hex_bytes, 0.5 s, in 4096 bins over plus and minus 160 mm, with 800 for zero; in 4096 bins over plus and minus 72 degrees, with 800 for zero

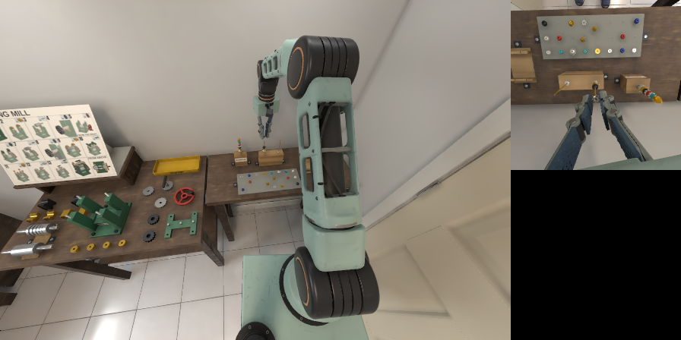R 43 530 637, 0 100 1, -93 0 -36, 15. Base. Camera 734, 0 79 62, 100 0 0

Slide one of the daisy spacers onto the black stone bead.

8117FCA3E800800800EA6800800800
